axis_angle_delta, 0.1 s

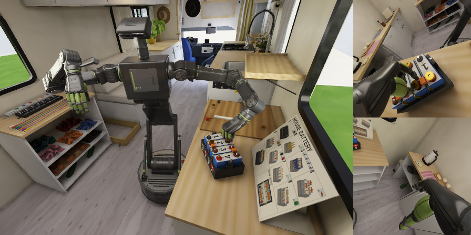R 381 -210 382, 0 -1 -100, 92 39 0, 96, tips 15 -12 123, 21 106 124, 4 106 125, -13 107 122, -28 104 102. L 342 473 136, 1 0 -100, -22 97 0, 3, tips 1 -34 125, 29 -59 126, 6 -45 70, -10 -41 62, -22 -40 56. Base. Camera 1005 282 726, -82 -10 -56, -7 100 -7

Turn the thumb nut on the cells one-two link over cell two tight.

right position: 0.0 0.0 0.0; rotation: 0.22 -0.97 -0.12 0.1; thumb: 0.0 0.0 0.0
left position: 0.0 0.0 0.0; rotation: 0.38 0.62 -0.69 0.1; gripper: 0.9; thumb: 0.3 0.6 0.0; index: -0.3 -0.5 0.0; middle: 0.0 0.0 0.0; ring: 0.0 0.0 0.0; little: 0.0 0.0 0.0
base: 0.0 0.0 0.0
